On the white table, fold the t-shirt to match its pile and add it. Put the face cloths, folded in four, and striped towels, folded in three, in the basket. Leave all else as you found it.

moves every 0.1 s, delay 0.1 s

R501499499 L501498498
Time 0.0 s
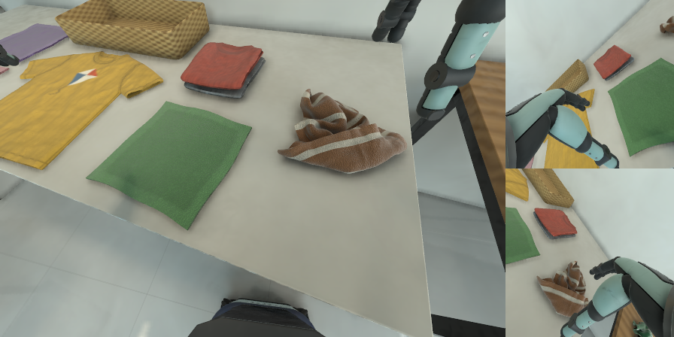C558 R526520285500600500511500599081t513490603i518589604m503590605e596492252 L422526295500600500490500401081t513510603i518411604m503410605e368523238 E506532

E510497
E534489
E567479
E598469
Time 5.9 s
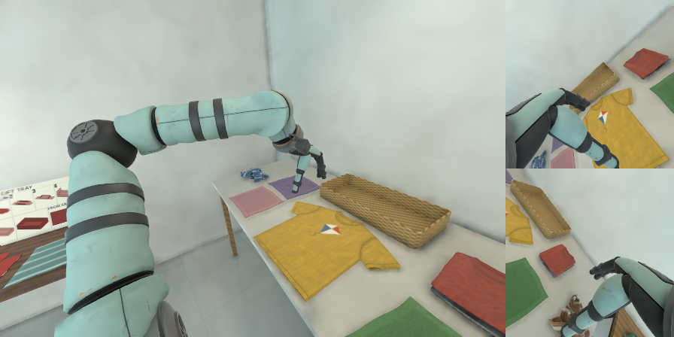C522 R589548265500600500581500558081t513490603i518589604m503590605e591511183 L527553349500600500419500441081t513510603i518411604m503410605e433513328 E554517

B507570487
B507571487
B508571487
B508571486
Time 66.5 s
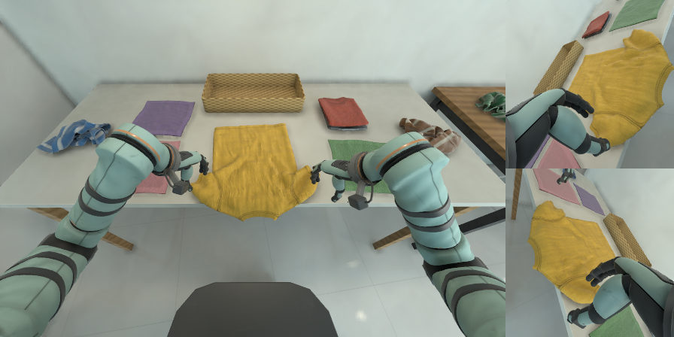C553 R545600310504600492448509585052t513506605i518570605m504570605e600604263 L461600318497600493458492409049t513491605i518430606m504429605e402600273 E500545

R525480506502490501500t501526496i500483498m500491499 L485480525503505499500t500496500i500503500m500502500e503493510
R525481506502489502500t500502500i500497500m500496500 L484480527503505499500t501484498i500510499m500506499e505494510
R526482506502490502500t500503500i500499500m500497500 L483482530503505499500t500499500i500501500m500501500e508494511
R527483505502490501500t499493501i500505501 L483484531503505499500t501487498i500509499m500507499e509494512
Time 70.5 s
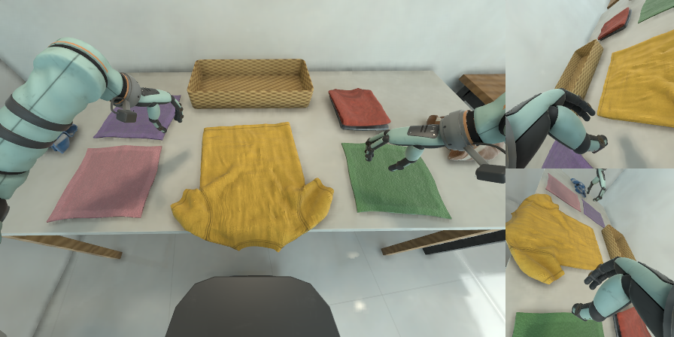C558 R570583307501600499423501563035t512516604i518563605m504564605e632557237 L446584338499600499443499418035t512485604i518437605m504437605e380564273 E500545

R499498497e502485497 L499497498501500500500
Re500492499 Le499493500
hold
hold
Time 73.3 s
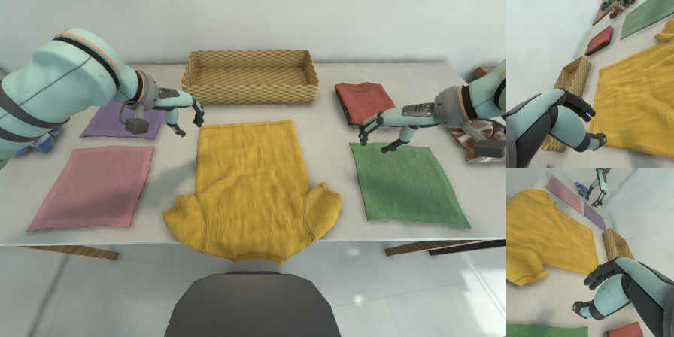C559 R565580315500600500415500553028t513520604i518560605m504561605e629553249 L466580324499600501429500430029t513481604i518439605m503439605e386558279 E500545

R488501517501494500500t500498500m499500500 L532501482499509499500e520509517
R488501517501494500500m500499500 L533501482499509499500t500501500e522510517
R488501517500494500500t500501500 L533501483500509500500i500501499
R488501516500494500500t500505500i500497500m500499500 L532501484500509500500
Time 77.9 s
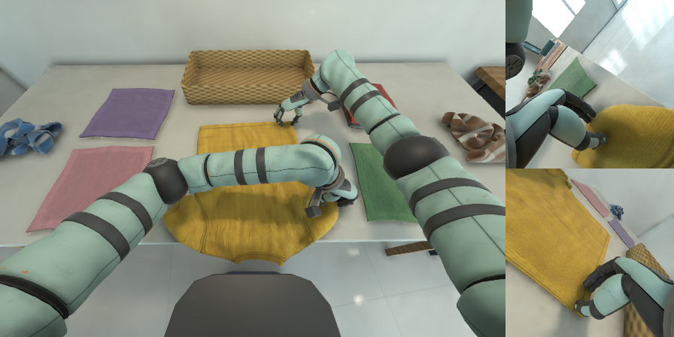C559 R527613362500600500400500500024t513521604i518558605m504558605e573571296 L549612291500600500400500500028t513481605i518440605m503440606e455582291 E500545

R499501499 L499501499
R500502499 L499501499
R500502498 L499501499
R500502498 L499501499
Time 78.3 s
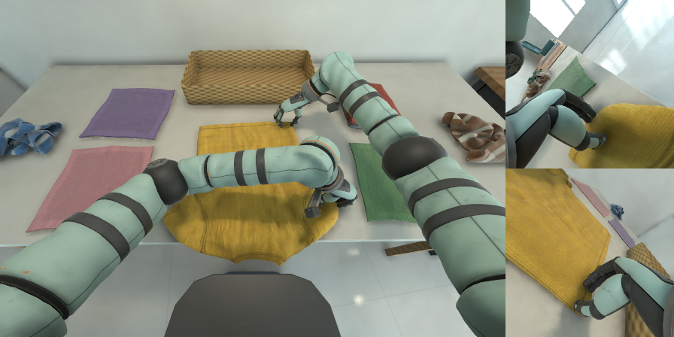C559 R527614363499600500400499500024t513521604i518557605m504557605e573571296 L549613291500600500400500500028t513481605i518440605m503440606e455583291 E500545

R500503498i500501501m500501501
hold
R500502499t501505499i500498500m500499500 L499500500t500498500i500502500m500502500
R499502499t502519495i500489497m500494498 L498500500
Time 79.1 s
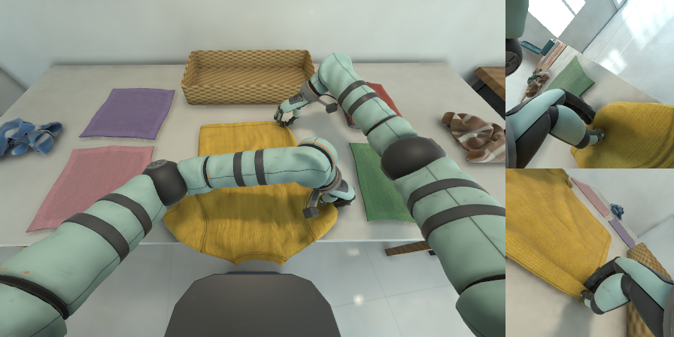C559 R527615363499600500400499500000t514537600i517549603m503549602e572571296 L549614292500600500400500500012t513471603i518447604m504445604e454583291 E500545

Rt504529481i499477488m501490497 L498499499t505468477i499523487m501514494
R498501498t504528483i500477489 L497500500t505471480m501510496
R497502498t504530480i499475487m500489495 Lt505471479i499525486m501509496
Rt503527483i499477489m500490496 L498500499t505471479i498526486m500510496
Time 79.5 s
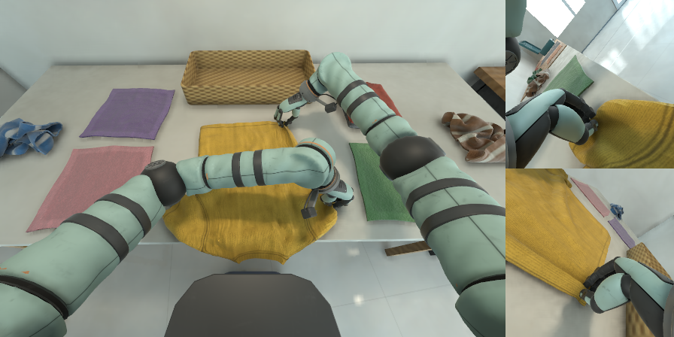C559 R526615363499600500400499500000t515537601i517549604m503546603e571571296 L548614292500600500400500500000t514460599i518450603m504453602e453584291 E500545

R498502498t504529481i499475487m501490495 L498501499t505470478i498528485m500512495
R497502498t503528482i499476488m502492496 L498501499t506470477i498529484
R497502499t505534475i499471483m502489494 L498501499t506469476i498529483m499513494
Rt505536473i498470482m501488494 L497501499t505468475i498529482
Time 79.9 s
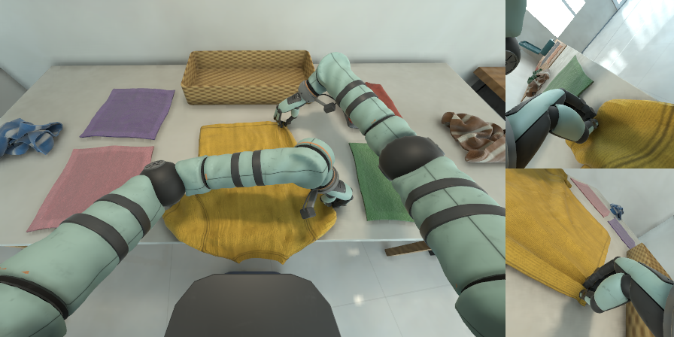C559 R525614363499600500400499500000t515537601i518548604m504545603e571571297 L548614292500600500400500500000t515459600i518451604m507454603e453584291 E500545

R498502498t505536472 Lm497513493
Rt506537472i498469481
Rm502492495 L499501500
Rt505537471i498468480m502492495
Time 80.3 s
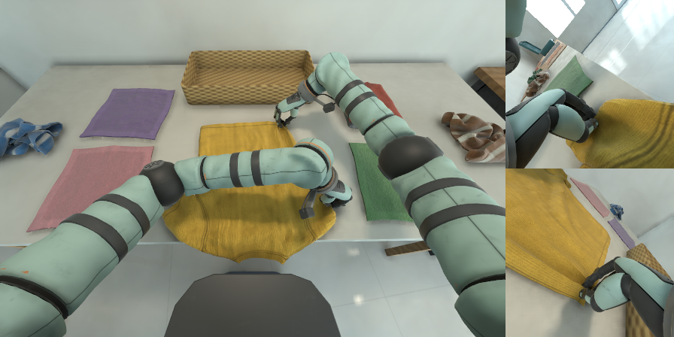C559 R525614363499600500400499500000t515538602i518549605m503540601e571571297 L547614292500600500400500500000t515459600i518451604m507454603e452584291 E500545

R499502499t505538470m502491495 Li498530482m498514493
Rm501490494
hold
Ri497467480 Lt506468474i498531481
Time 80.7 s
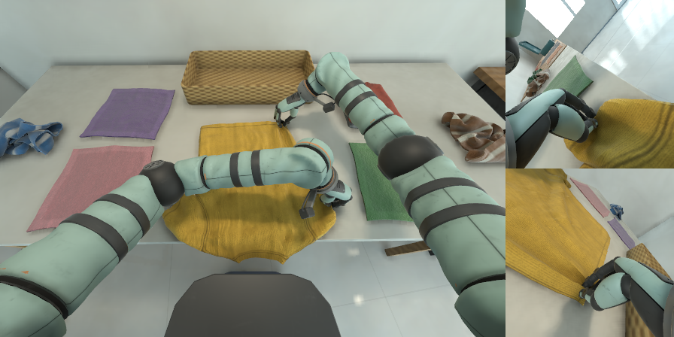C559 R525614363499600500400499500000t515538602i518549605m503541602e571571297 L547614292500600500400500500000t514458600i518452604m503459601e452584291 E500545

hold
Ri497467479m501490494 Lt506468474
Rt505539469m501490494 Lt506467474m502508496
hold
R500501498m501489493 L498497500i497532481
R499499498i497467479 L497493500t506467473m501508495
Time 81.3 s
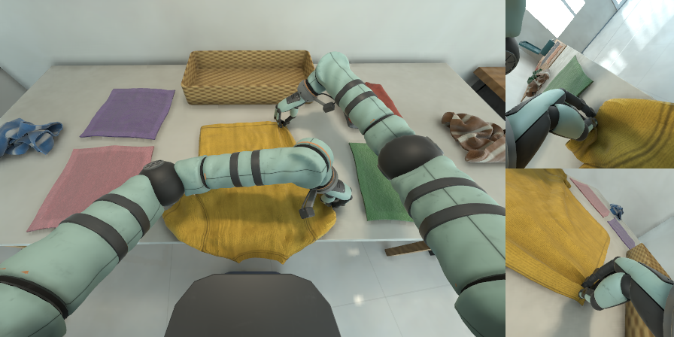C559 R525614363499600500400499500000t516537602i518548605m504540602e571571297 L547614292500600500400500500000t515457600i518451605m503462601e452583291 E500545

R498496498 L496486499i497533480
R497492498 L494479498
R496489498 L491476498500501499500m500509494
R495487497i497466478 L488475498t505466472i496533479
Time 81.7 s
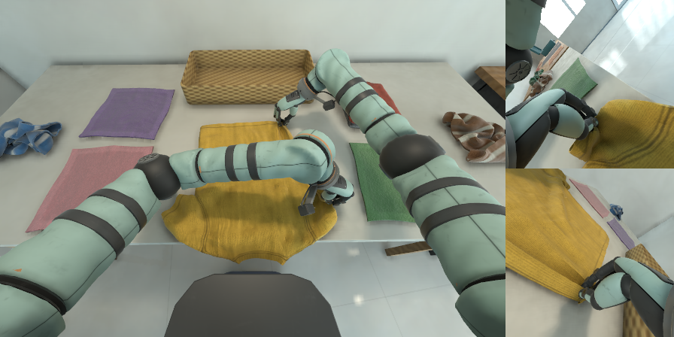C559 R524612362500600500400500500000t516537602i518548606m503540602e571570296 L544606291500600500400500500000t515458601i519452605m504461602e450579293 E500545

R494488497500500499500 L486476498
R494490498 L485478498500500500500
R493490498500500498500t506540468 L482481498500500499500
R492490498500500497500 L479483498500500497500t505466471
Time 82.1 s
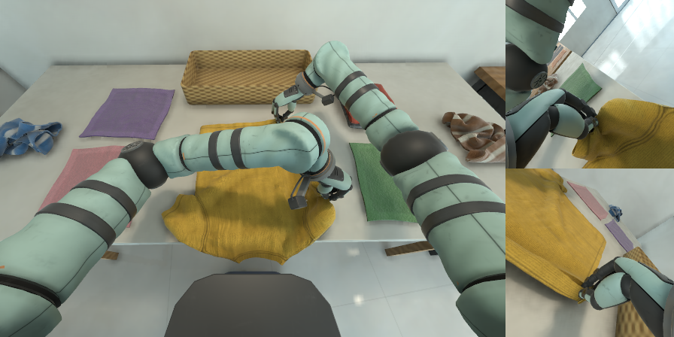C559 R521607362502600500400502500000t516537603i518548606m503540602e570568297 L538597291501600500400501500000t515457601i519451606m504461602e444574296 E500545

R491491498500500496500 L476484497500500496500
R489492498500500496500m501489493 L473485497500500496500e473503499
R489493498500500497500 L472488497500500497500e472505497
R490495497500500496500 L472491497500500497500
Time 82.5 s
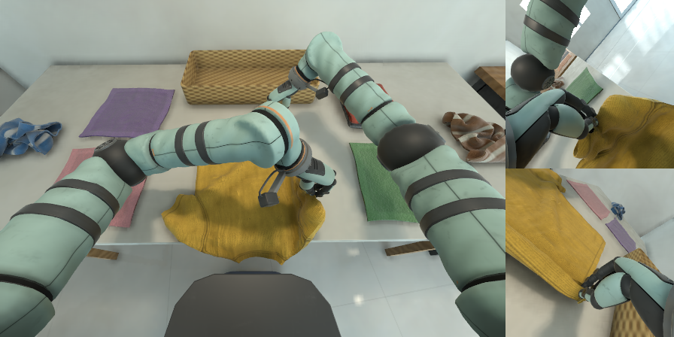C559 R518604362507600500400507500000t516537603i518548606m504540602e567565298 L527591290507600501400507500000t515457601i519451606m504461602e433574296 E500545

R490496497500500495500 L472494497500500496500
R489497497500500495500 L471498496500500495500
R489499498501500495500 L471501497499500495500
R489500498501500494500 L470503497499500495500
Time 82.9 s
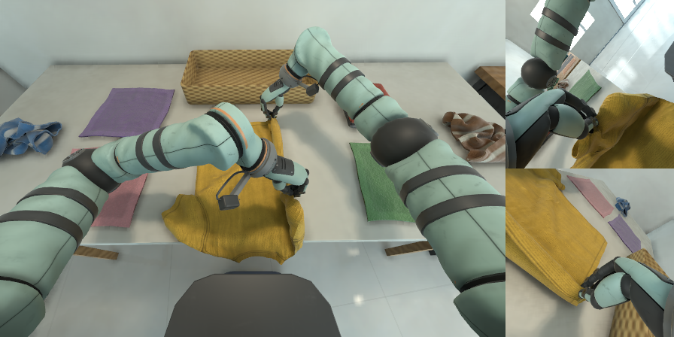C559 R513604362515599500401515500000t516537603i518548606m504540602e563563300 L515590289515599501401515500000t515457601i519451606m504461602e418578292 E500545

R489500497500500494500 L471505497500500494500
R490500498500500494500 L472507497500500494500e468519473
R491501498500500495500 L476508497500500495500e473518473
R492501497500500495500 L480510497500500496500
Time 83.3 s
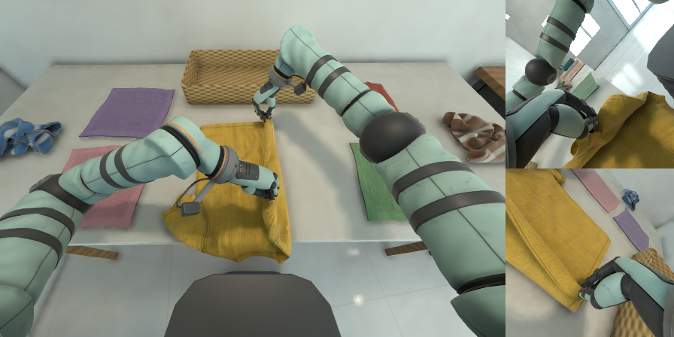C559 R509605361523597500403523500000t516537603i518548606m504540602e557561300 L503593288524597501403524500000t515457601i519451606m504461602e404585281 E500545

R493504497500500496500 L482514498500500497500
R495506498500500497500 L484519498500500497500
R496507498501500498500 L488521498m500510493
R497507498501500498500 L491521498500500499500
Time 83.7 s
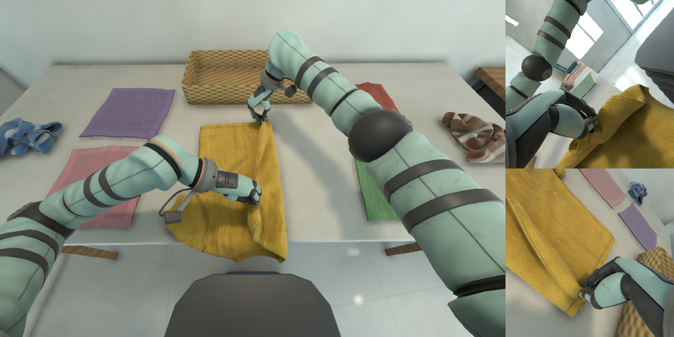C559 R506608361528596500404528500000t516537603i518548606m504540602e552561300 L496602288528596501404528500000t515457601i519451606m504461602e396591270 E500545

R498506498 L494517499500500499500
R499504498500500499500 L496513499500500499500
R500502498 L498507499i496534479
hold
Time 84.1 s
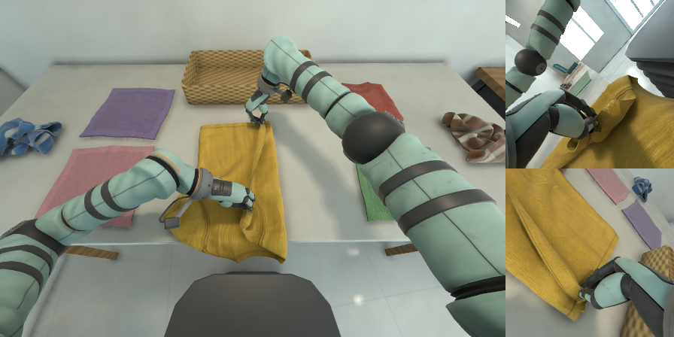C559 R505610361530595500405530500000t516537603i518548606m504540602e550561300 L494608288530595500405530500000t515457601i519451606m504462602e394594265 E500545

L501499499
Li496534478
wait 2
R502498497
L502499499
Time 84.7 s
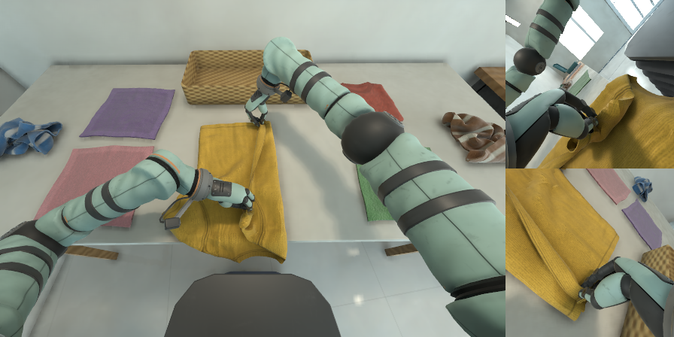C559 R506610361530595500405530500000t516537603i518548606m504540602e550561300 L493608288530596500404530500000t515457601i519451606m504462602e394595264 E500545

hold
hold
R502498498 L502497499e503503500
R502497497 L503495499
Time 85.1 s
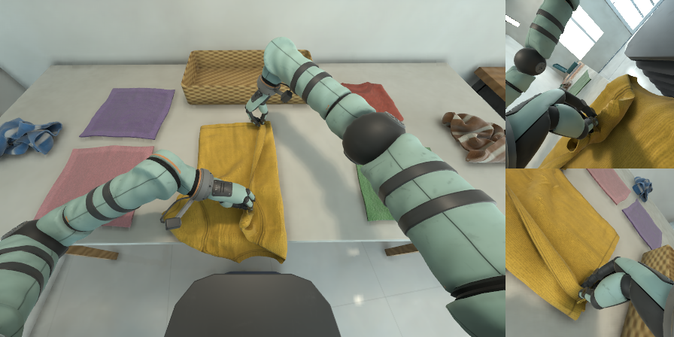C559 R506610361530595500405530500000t516537603i518548606m504540602e550561300 L494608288530596501404530500000t515457601i519451606m504462602e395595264 E500545

R503496497 L505493499
R504496498 L506492499
R504496499 L507492499
R504496498 L508493499
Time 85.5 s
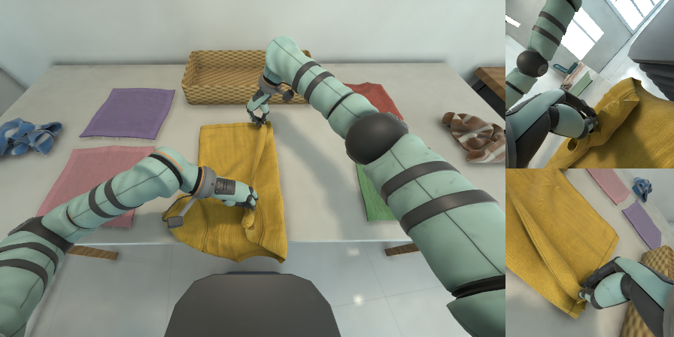C559 R507610361530595500405530500000t516537603i518548606m504540602e551561300 L496605288530596500404530500000t515457601i519451606m504462602e397594267 E500545

R504497498 L508495500
R504498498 L508496500
R504498498 L508498499
R503499498 L507501499
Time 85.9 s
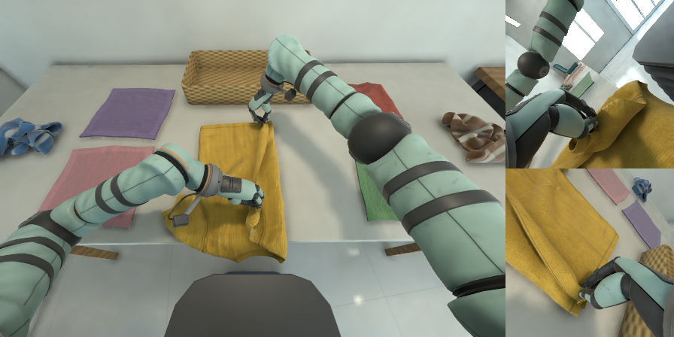C559 R508609361530595500405530500000t516537603i518548606m504540602e553561300 L499604288529596500404529500000t515457601i519451606m504462602e400595270 E500545

R503500498 L507503499
R504501498 L507504499
R504502498 L506505499
R503502499 L506505500
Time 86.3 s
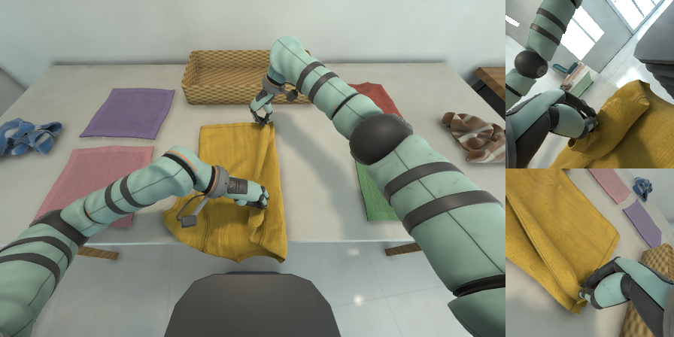C559 R509610361530595500405530500000t516537603i518548606m504540602e554562300 L502607288529596500404529500000t515457601i519451606m504462602e402596270 E500545

R502501499 L504504500
R501500498 L502503499
hold
L501500499
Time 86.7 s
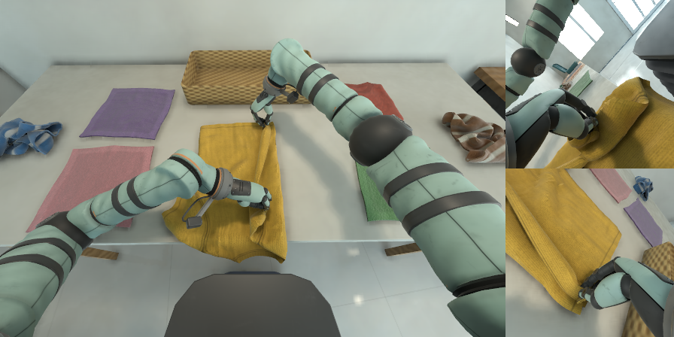C559 R510611361530595500405530500000t516537603i518548606m504540602e554563300 L503608288530596500404530500000t515457601i519451606m504462602e403598269 E500545

hold
hold
hold
L501494499500500501500
L501490499500500502500
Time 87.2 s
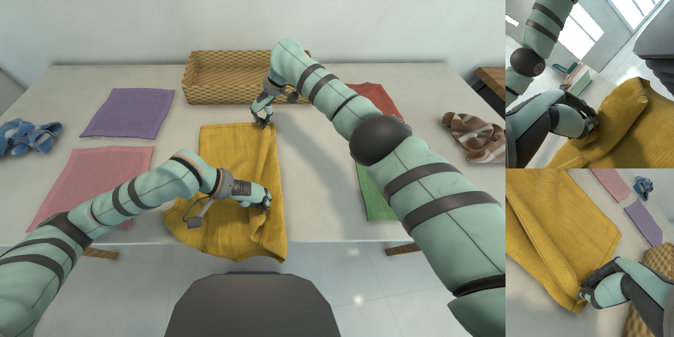C559 R510611361530595500405530500000t516537603i518548606m504540602e554563300 L504608288529596500404529500000t515457601i519451606m504462602e404597270 E500545

L503485499500500503500
L504481499500500505500
L507479500500500506500
L509479500500500506500e515481525
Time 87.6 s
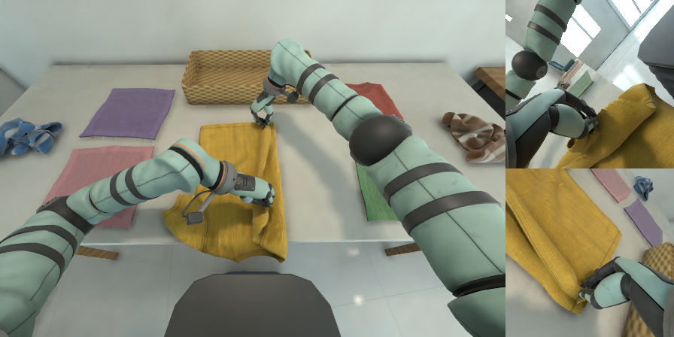C559 R510611361530595500405530500000t516537603i518548606m504540602e554563300 L505601288522598500402522500000t515457601i519451606m504462602e406590279 E500545

L510482500500500507500e517481524
L512484500499500507500e519480523
L516486500500500506500
L519488500500500506500
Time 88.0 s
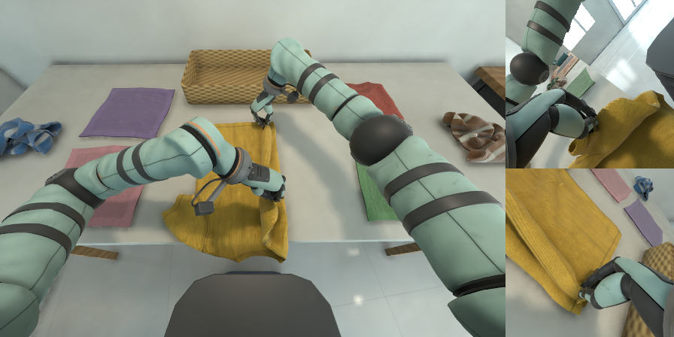C559 R510611361530595500405530500000t516537603i518548606m504540602e554563300 L509595289513599500401513500000t515457601i519451606m504462602e412583287 E500545

L522489500500500506500
L524491500500500506500
L524494500500500505500
L523497500500500504500
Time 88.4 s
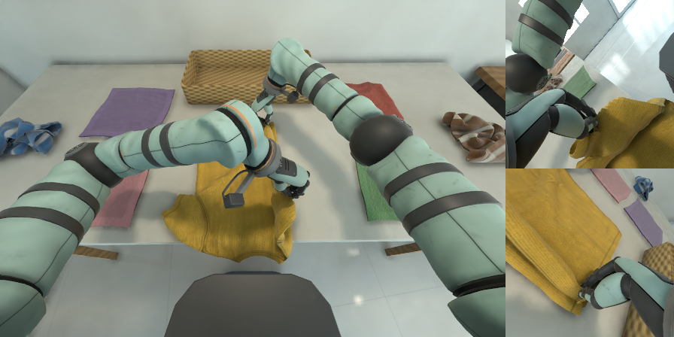C559 R510611361530595500405530500000t516537603i518548606m504540602e554562300 L520591289503600500400503500000t515457601i519451606m504462602e427573296 E500545

L524502500
L524507500501500501500
L523509500e522510497
L520509500m500508495
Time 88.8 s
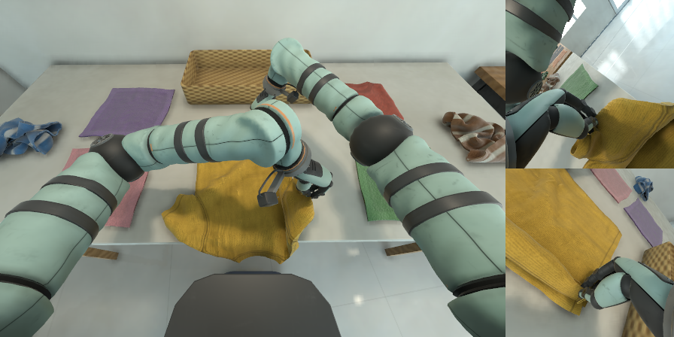C559 R510611361530595500405530500000t516537603i518548606m504540602e554563300 L530594290500600500400500500000t515457601i519451606m504463601e438573297 E500545

L511506499
L500501499
L488498498i496535478
L479496498500500499500
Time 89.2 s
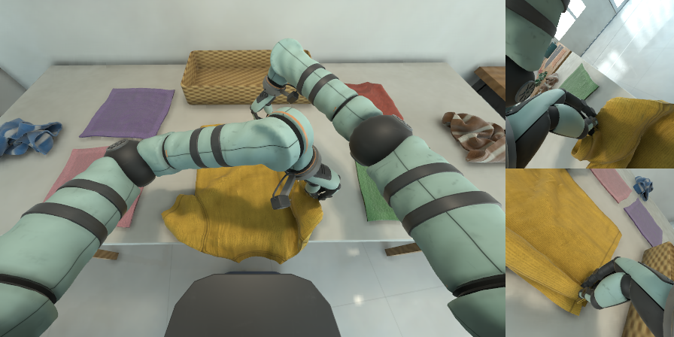C559 R509611361530595500405530500000t516537603i518548606m504540602e553563300 L531596290500600500400500500000t515456600i519451606m504469598e439575297 E500545

L475496498500500498500
L475498497500500497500t506467472
L476501497500500495500
L478503498500500493500i496536477
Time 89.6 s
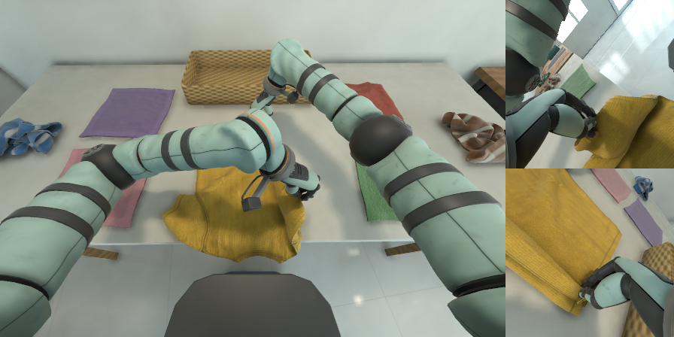C559 R510611361530595500405530500000t516537603i518548606m504540602e554563300 L520596289506600500400506500000t514456600i519451606m504469597e427578294 E500545

L479506498500500492500e471523481
L479507498500500492500e472524478
L480508498500500493500e474522476
L481510498500500493500e475519475
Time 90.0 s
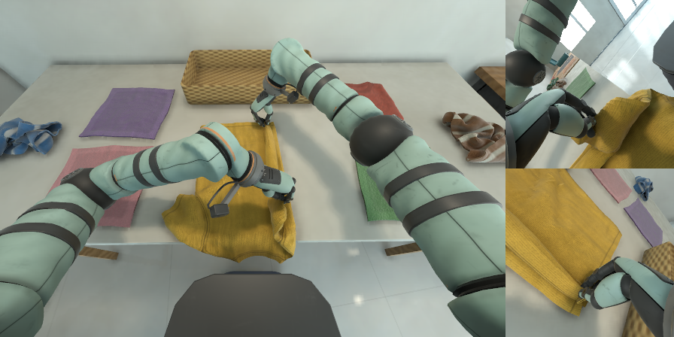C559 R510611361530595500405530500000t516537603i518548606m504540602e554563300 L512599289518598500402518500000t513453599i519451606m504469598e414587285 E500545

L483512498500500493500e477517475
R501499498 L485513498500500494500e481516476
L487514498500500496500e485514478
L490513498500500497500e488512480
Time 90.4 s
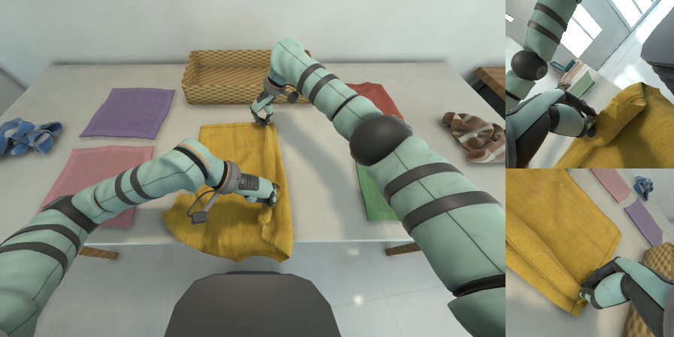C559 R510611361530595500405530500000t516537603i518548606m504540602e554563300 L506604288526597500403526500000t513453599i519451606m504469598e407593276 E500545

L493510498500500497500
L495507499
L498503499
hold
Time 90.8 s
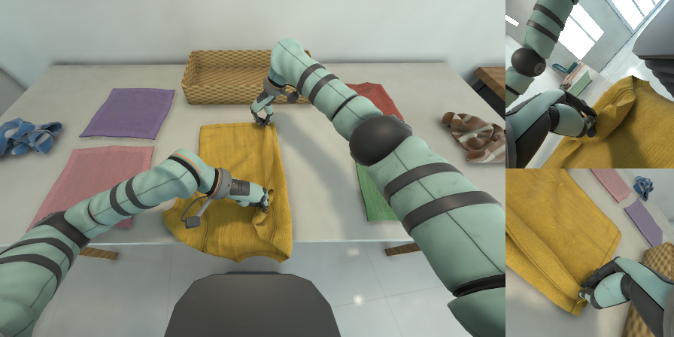C559 R510611361530595500405530500000t516537603i518548606m504540602e554563300 L502609288529596500404529500000t513453599i519451606m504469598e402597269 E500545

hold
R501498498500500504500t505540469 L502498499500500503500t507470475i496534479m500502499
R501497498500500507500t503532479i497473485m500493496 L502498500500500506500t505478484i496529484m500498501
R502497498500500508500t499511495i499489495m500503500 L503498500500500508500t501501500i498511495m500487506
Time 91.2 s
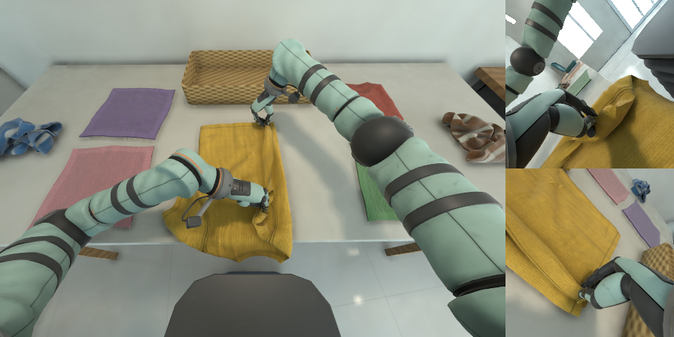C559 R510611361525597500403525500000t516537603i519548606m505540603e556564300 L503609288525597500403525500000t513453599i519451606m504468598e403595272 E500545

R502497498500500508500t497496501i499498499m499507502 L503498500500500508500t500513505i499504499m500486507
R502497498500500508500t495488501i498504499m498512502 L502498500500500508500t499522505i498497499m500482506
R501497498500500509500t495491501i498500499m498510503 L502498500500500508500t500521506i498502499m499487506
R501498498500500509500t497488501i499506500m499511502 L502498500500500508500t499528505i498498498m499484506
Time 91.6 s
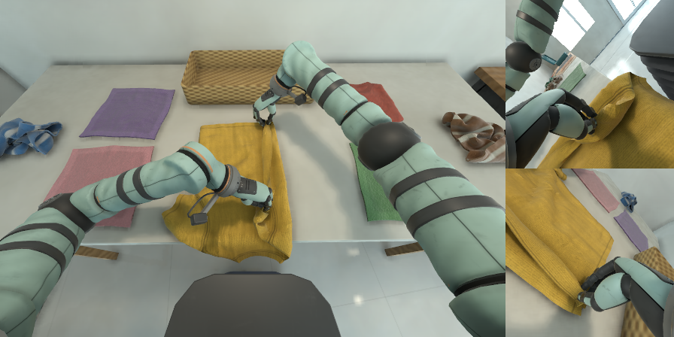C559 R510611361514599500401514500005t513531604i518549605m504549605e559566299 L503609289515599500401515500000t514462602i518449606m504459602e406592277 E500545

R501498498500500508500t500496500i500503500m500503500 L502498500500500509500t499510501i500500499m499494501
R501497498500500508500t501495500i501506500m500504500 L502498500500500508500t500505500i500493500m500492501
R501497498500500508500t501498500i501503500m500501499 L502498500500500508500t500497499i500497500m500496500
R501498498500500508500t500495500i500505500m500504500 L502498500500500508500t500503499i500493500m500492500
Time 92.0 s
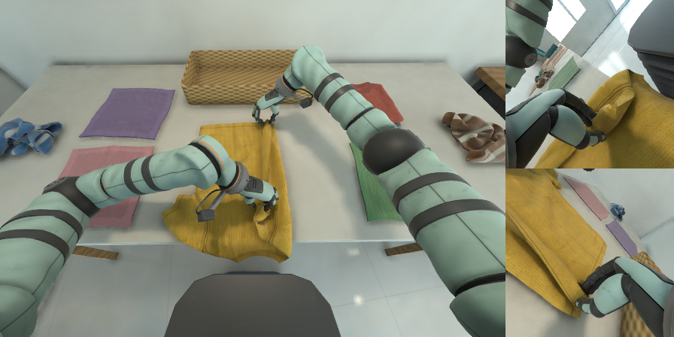C559 R509610361501600500400501500018t513524604i518555605m503555605e562569298 L503609289502600500400502500019t513478605i517446605m503447605e410586283 E500545

R501497498500500508500t500497500i500503500 L502498500499500508500t500501500i500498500m500497500
R501497498500500508500t500495500i500505500m500505500 L502498500500500508500t500506500i500493500m500493500
R502497499500500509500t500497500i500502500m500503500 L502498500500500508500t500503500i500497500m500497500
R502497498500500509500t500495500i500504500m500505500 L502499499500500508500t500507500i500493500m500493500
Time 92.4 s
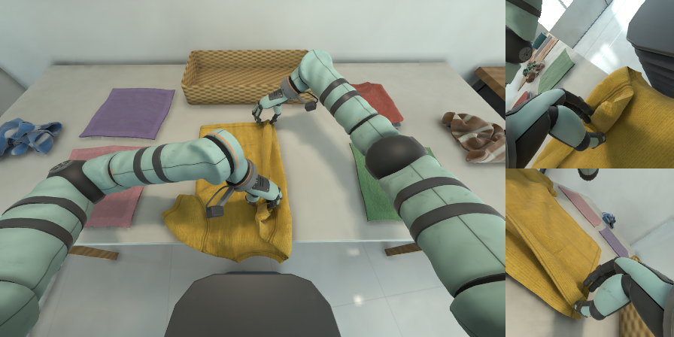C559 R509610361487599500401487500028t513519604i518560605m503560605e565572297 L504608290488599500401488500029t513481604i517439605m503440605e416579290 E500545

R501498498500500507500i500503500 L502499500500500508500t500511500i500489500m500489500
R500498499501500504500 Lt500513500i500488500m500487500
Li500491500
R500498498
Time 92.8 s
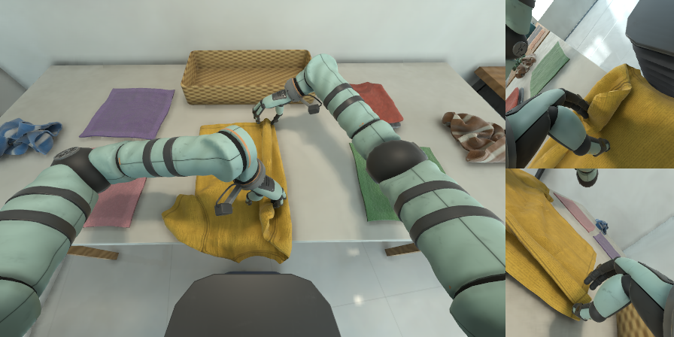C559 R509609361480598500402480500035t512516604i518563605m503564605e566574296 L504608290481598499402481500054t512494604i518427605m503427605e418575293 E500545

hold
hold
hold
hold
R499499498
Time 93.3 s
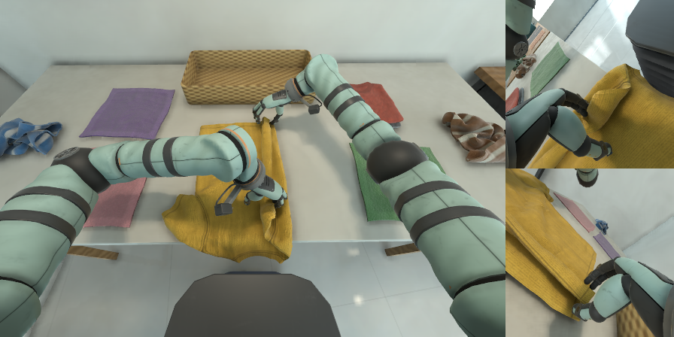C559 R509609361480598500402480500035t512515604i518563605m503564605e566574296 L504608290481598499402481500057t512495604i518426605m503426605e419575293 E500545

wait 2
R500498499
hold
R499498498 L499498499
R497498498 L497498498
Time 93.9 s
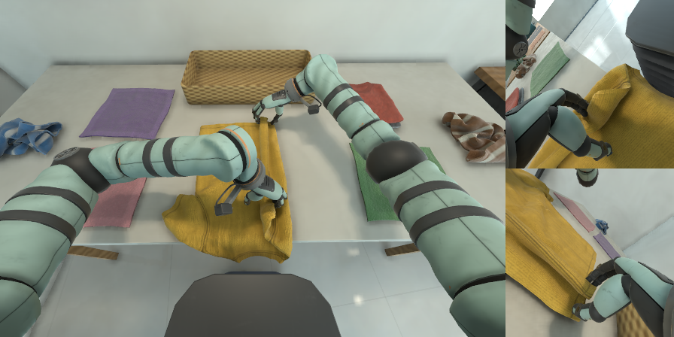C559 R509610361480598500402480500035t512515604i518563605m503564605e566574296 L504608290481598499402481500057t512495604i518426605m503426605e418575293 E500545

R496498498 L493498498
R494498498 L489499498
R492498498 L486499499e488503494
R490498497 L485498499e486503493
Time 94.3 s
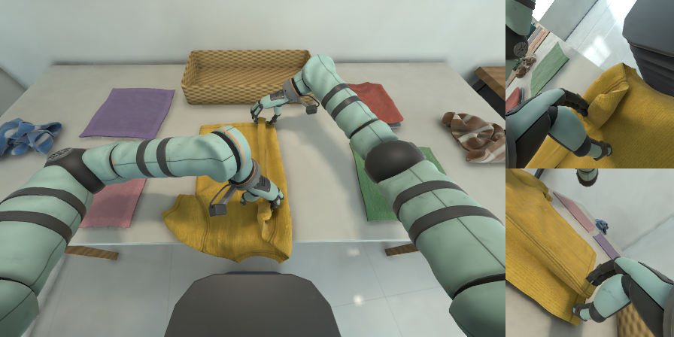C559 R507610361480598500402480500035t512515604i518563605m503564605e564574296 L500608289481598500402481500057t512495604i518426605m503426605e414576291 E500545

R489498497 L484498498
R490497498 L483499498
R490498498 L483499498
R489498498 L483499498
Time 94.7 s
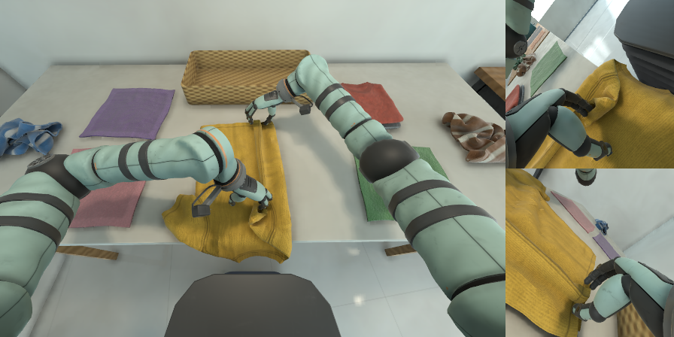C559 R503609361481598500402481500035t512515604i518563605m503564605e562574296 L494608289481598500402481500057t512495604i518426605m503426605e409576289 E500545

R489498498 L483499498
R489498498 L483498498500500501500
R489498497 L483498498
R489498497 L483499499
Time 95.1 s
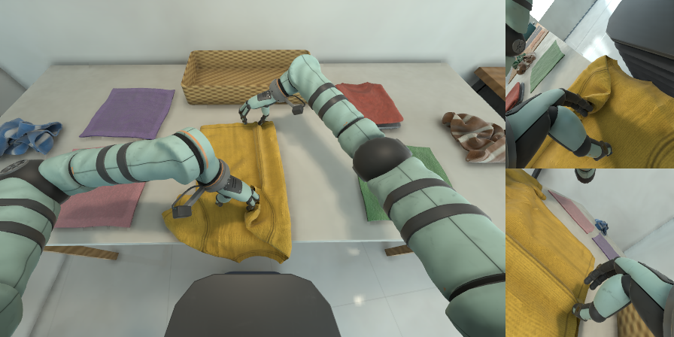C559 R497610361481598500402481499035t512515604i518563605m503564605e558573297 L486608289481598500402481500057t512495604i518426605m503426605e399574284 E500545

R489498498 L483499498
R489498498 L483499498e485500488
R490498498 L484498499e486501488
R492498498 L485499499e487499490
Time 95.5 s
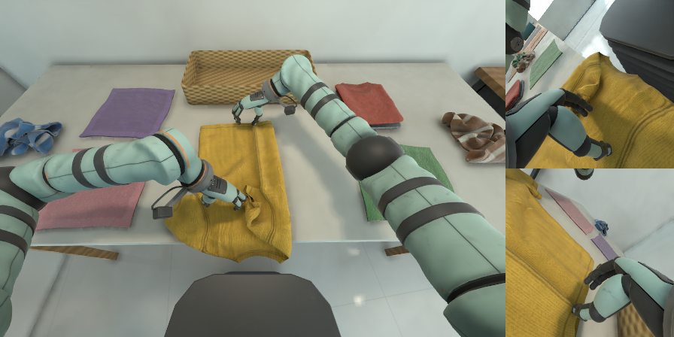C559 R492610360481598500402481500035t512515604i518563605m503564605e554572297 L478608289481598500402481500057t512495604i518426605m503426605e392573279 E500545

R493496497 L487498498
R494494497 L488495498
R494490496 L489491499
R495486495 L489487499
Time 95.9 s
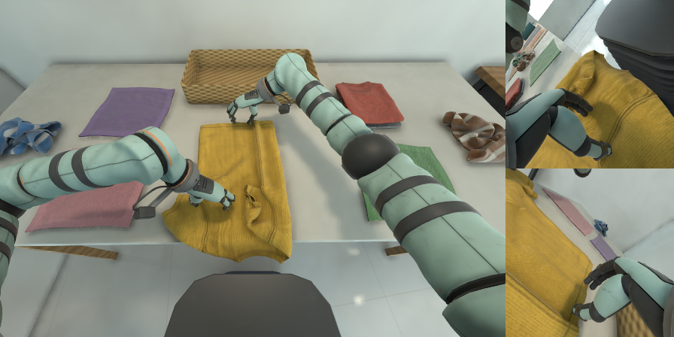C559 R489608360481598500402481500035t512515604i518563605m503564605e553571297 L472607288481598500402481500057t512495604i518426605m503426605e387570275 E500545

R496483496 L491485499
R497482497e499489503 L493485499
R498485497 L494487500
R499488496499500501500 L496490499
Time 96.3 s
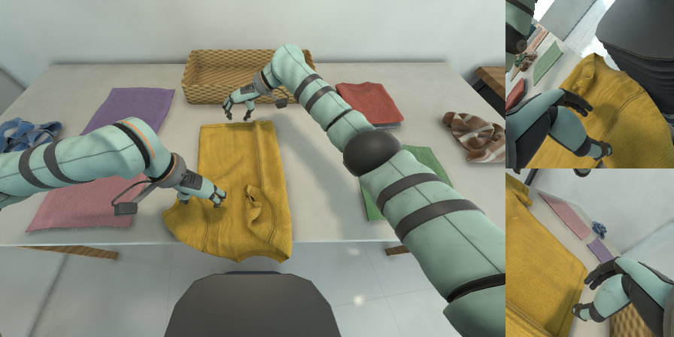C559 R487601359481598501402481500035t512515604i518563605m503564605e554568298 L468601288481598500402481500057t512495604i518426605m503426605e383564274 E500545

R500492497 L498494499
hold
hold
L501498499
